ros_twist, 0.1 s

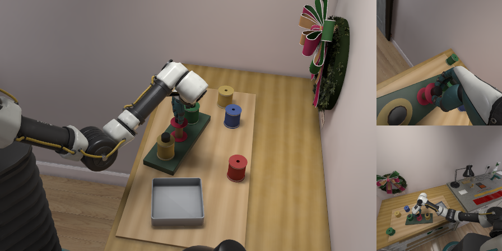R 585 -241 1001, 1 -1 -100, 57 82 0, 22, tips 16 28 124, 24 65 125, 7 65 125, -10 43 56, -22 42 51. Base. Camera -198 -976 1945, 55 49 -67, 69 -73 3

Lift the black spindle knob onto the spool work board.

twist: {linear: {x: -0.001, y: -0.001, z: 0.008}, angular: {x: 0.00, y: 0.00, z: 0.00}}
gripper: {position: 0.007}
thumb: {thumb_x: 0.000, thumb_y: 0.000, thumb_z: 0.000}
index: {index_x: 0.000, index_y: 0.000, index_z: 0.000}
middle: {middle_x: 0.000, middle_y: 0.000, middle_z: 0.000}
ring: {ring_x: 0.000, ring_y: 0.000, ring_z: 0.000}
little: {little_x: 0.000, little_y: 0.000, little_z: 0.000}
cmd_vel: {linear: {x: 0.000, y: 0.000}, angular: {z: 0.00}}
